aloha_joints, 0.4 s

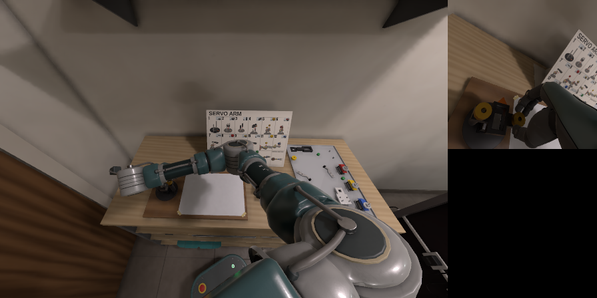R joints 59 13 -83 96 29 -114 121, 505 21 124, 0 0 -100, 67 -74 0, 21, tips 14 28 124, 24 64 125, 6 64 125, -11 43 56, -22 41 51. Torso joints 786. Base. Head -29 50. Camera 122 -39 703, 56 -31 -77, -49 -87 0
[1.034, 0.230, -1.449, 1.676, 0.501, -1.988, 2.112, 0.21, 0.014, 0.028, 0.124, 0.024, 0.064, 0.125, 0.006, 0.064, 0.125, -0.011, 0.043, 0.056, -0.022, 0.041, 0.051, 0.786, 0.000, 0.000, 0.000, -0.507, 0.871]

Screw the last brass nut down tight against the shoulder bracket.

[1.098, 0.391, -1.548, 1.857, 0.467, -1.676, 1.766, 0.29, 0.014, 0.026, 0.124, 0.024, 0.068, 0.125, 0.006, 0.068, 0.125, -0.011, 0.043, 0.056, -0.021, 0.041, 0.052, 0.785, 0.000, 0.000, 0.000, -0.506, 0.872]
